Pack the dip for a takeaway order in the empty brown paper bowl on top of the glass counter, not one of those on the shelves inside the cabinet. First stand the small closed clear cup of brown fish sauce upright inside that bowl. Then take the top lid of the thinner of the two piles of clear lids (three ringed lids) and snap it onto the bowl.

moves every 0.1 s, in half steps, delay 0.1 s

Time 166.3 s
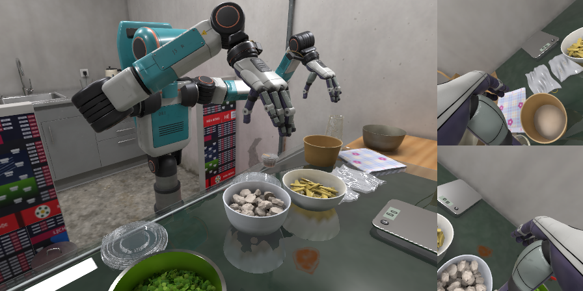C521 R525541383500600500567500426093t515490622i521603619m504605623r487605619l472601598e435531392 L593548493500600500433500574093t515510622i521396619m504395623r487394619l472398598e561553572

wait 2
Li501500500r500508502l500502501
Li502500500m501500500r500536501l501519507
Li502500500m502500500r501558485l504543503
Lr503559464l509560482
Lr504536463l509547467
Lr503514474
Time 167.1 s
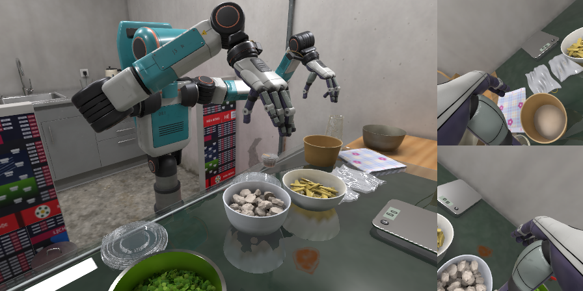C521 R525541383500600500567500426093t515490622i521603619m504605623r487605619l472601598e435531392 L593548493500600500433500574093t515510622i523397619m506395623r490461597l478454594e561553572

Ll502505488
Lr500502494l502501494
L490504498500504500500t500496500i500503501m500504500r500501497l501501497
L474514492500510500500t500495500i500504501m500505500
R499498502 L452528481500520500500t500495500m500505500
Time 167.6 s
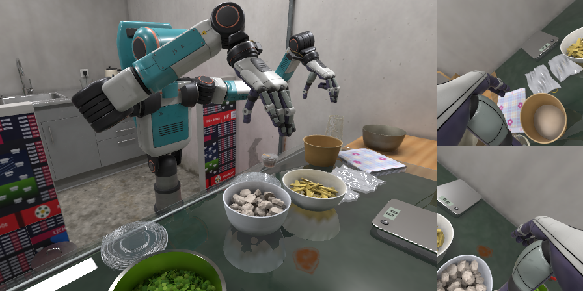C521 R525541383500600500567500426093t515490622i521603619m504605623r487605619l472601598e435531392 L592549492500600500435500576093t515508622i523398620m506397623r491469579l482468571e561553573

L432538475500528500500t500495500m500505500
L420546471500532500500t500496500i500501501m500504500
L412550468500536500500i500504501
L411552467499536502500
L411554467499536502500
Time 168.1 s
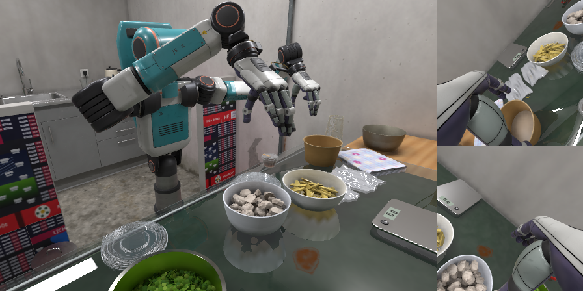C521 R525540383500600500567500426093t515490622i521603619m504605623r487605619l472601598e435531392 L572561484501600501459500591083t515502622i523403621m506403623r491469579l482468571e558555577

L415558468499538502500
L417564469499538502500
L426568473499534502500
L439570479500528500500
L459564486500518500500
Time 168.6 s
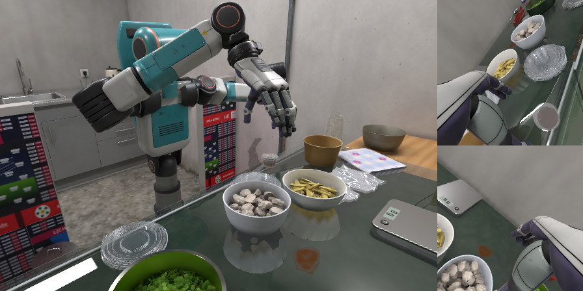C521 R525540384500600500567500426093t515490622i521603619m504605623r487605619l472601598e436531392 L550578477500600500491500600082t515501622i523405621m506403623r491469579l482468571e558561576

L478550490499508502500
L492528494
L496510499500500500500
hold
hold
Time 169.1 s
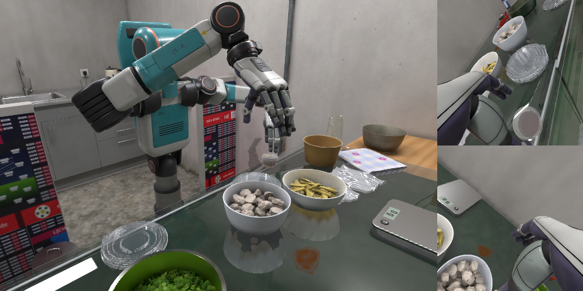C521 R525540383500600500567500426093t515490622i521603619m504605623r487605619l472601598e435531392 L546588475500600500496500600082t515501622i523405621m506403623r491469579l482468571e558564576

R501500503 L501500503
hold
L500502500t500498500i500502501m500502500
L501518498
L501538498t500498500
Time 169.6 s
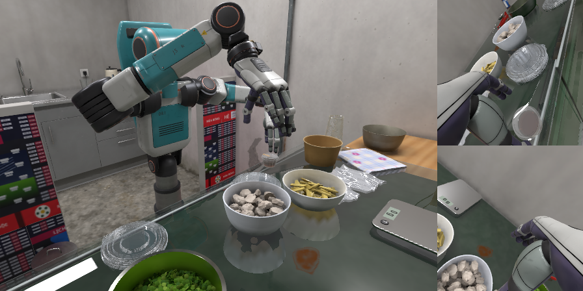C521 R525541383500600500567500426093t515490622i521603619m504605623r487605619l472601598e435531392 L546588474500600500496500600080t515500622i523405622m506404623r491469579l482468571e557564577

L502554501
L500560500
L500548500
L499532502
L499516502
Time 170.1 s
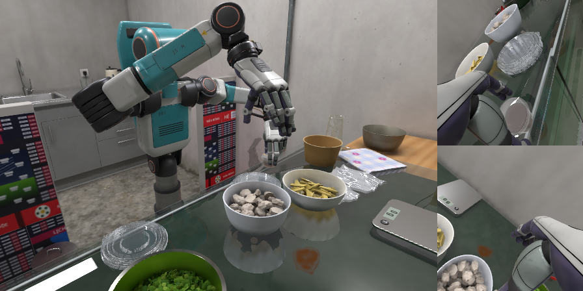C521 R525541383500600500567500426093t515490622i521603619m504605623r487605619l472601598e436531392 L546602474500600500496500600078t515499622i523407622m506405623r491469579l482468571e556566579

hold
hold
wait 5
Lt500498500i500502500m500502500
Lt500495500i500505501m500505500
hold
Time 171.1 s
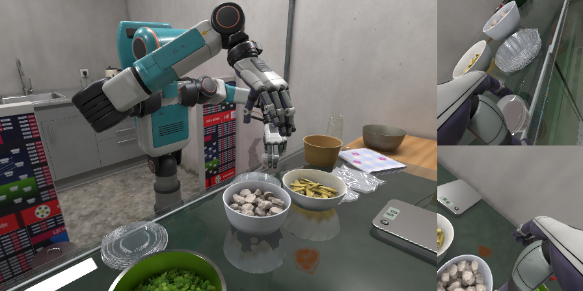C521 R525541383500600500567500426093t515490622i521603619m504605623r487605619l472601598e436531392 L546603474500600500496500600074t515497622i523409622m506407623r491469579l482468571e555566579

Lt500496500i501506501m501505500
Lt500497500m501505500
L499498502t500497500i500503500m500505500
Lt500497500i500502500m500505500
Lt500497500i500502500m500505500
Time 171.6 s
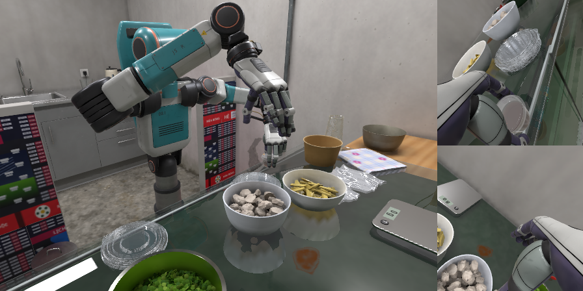C521 R524541383500600500567500425093t515490622i521603619m504605623r487605619l472601598e435531392 L546603474500600500497500600061t515492622i524415623m506415623r491469579l482468571e555566579

R501500498 L500500500t500497500i500503500m500505500
R503498499 Lt500497500m500505500
R502498501 Lt500497500i500502500m500505500
Lt500496500i500502500m500505500
Lt500501500i500498500m500505500
